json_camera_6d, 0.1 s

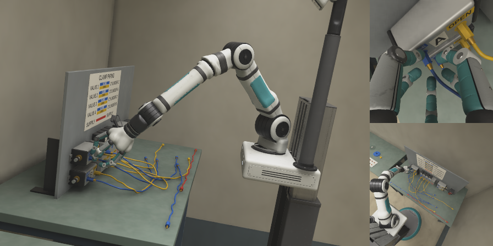R -309 127 1396, -75 63 22, 65 76 4, 39, tips 0 -31 148, 24 -8 147, 16 21 146, -15 21 147, -25 -8 147. Base. Camera 565, 15 -97 -19
{"arm": {"position": [-0.309, 0.127, 1.396], "rotation": [0.142, -0.173, 0.975, 0.649, 0.759, 0.040], "gripper": 0.039, "thumb": [0.000, -0.031, 0.148], "index": [0.024, -0.008, 0.147], "middle": [0.016, 0.021, 0.146], "ring": [-0.015, 0.021, 0.147], "little": [-0.025, -0.008, 0.147]}, "base": [0.000, 0.000, 0.000]}

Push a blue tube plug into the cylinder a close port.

{"arm": {"position": [-0.292, 0.123, 1.393], "rotation": [0.142, -0.173, 0.975, 0.650, 0.759, 0.040], "gripper": 0.038, "thumb": [0.000, -0.028, 0.147], "index": [0.025, -0.008, 0.147], "middle": [0.016, 0.022, 0.146], "ring": [-0.015, 0.022, 0.146], "little": [-0.025, -0.009, 0.147]}, "base": [0.000, 0.000, 0.000]}
